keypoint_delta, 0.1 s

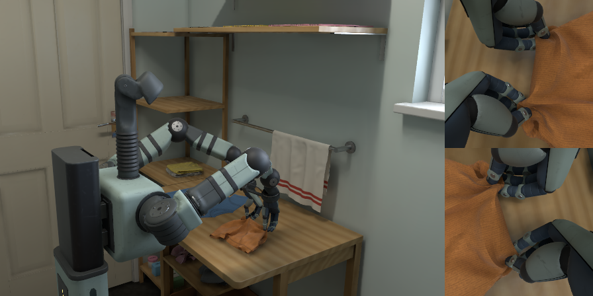R 166 676 1450, -18 91 -38, 39 42 82, 0, tips 15 40 102, 19 51 107, 2 42 104, -11 40 102. L 105 673 1536, -41 91 -4, -91 -41 -6, 0, tips 14 -40 101, 18 -51 105, 2 -47 104, -10 -44 102. Base. Camera 726, 0 25 97, 100 -1 0

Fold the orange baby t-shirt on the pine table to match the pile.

R504507506502499496503499495t504530479i496472486m502492495r500500500 L507507503497499502496499503t504473481i499524489m501508496r500500500
